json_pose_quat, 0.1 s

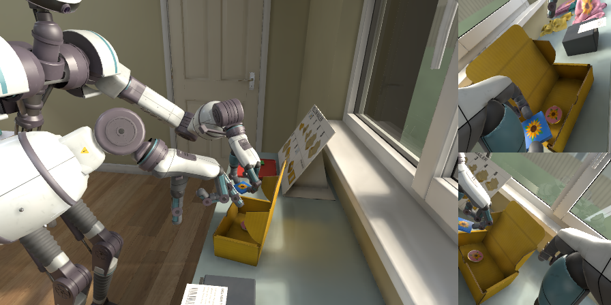R 682 -203 997, 18 9 -98, 88 43 20, 85, tips 22 -14 152, 22 129 153, 9 54 93. L 704 71 902, 1 0 -100, -80 60 -1, 26, tips 24 -26 134, 25 -90 135, 9 -56 79. Base. Camera 858 -682 1346, -24 89 -39, 96 27 1
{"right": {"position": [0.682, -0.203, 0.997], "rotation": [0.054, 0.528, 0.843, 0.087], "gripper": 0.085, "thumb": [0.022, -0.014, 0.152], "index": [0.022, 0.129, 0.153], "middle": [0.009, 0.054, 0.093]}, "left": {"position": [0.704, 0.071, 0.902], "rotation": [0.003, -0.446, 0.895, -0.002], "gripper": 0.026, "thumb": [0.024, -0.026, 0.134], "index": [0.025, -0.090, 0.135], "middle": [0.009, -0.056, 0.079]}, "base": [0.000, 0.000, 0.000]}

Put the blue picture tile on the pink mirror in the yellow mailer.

{"right": {"position": [0.682, -0.203, 0.996], "rotation": [0.053, 0.528, 0.843, 0.088], "thumb": [0.021, -0.013, 0.152]}, "left": {"position": [0.721, 0.028, 0.887], "rotation": [-0.001, -0.386, 0.922, -0.004], "gripper": 0.011, "thumb": [0.025, -0.041, 0.129], "index": [0.027, -0.076, 0.131]}}
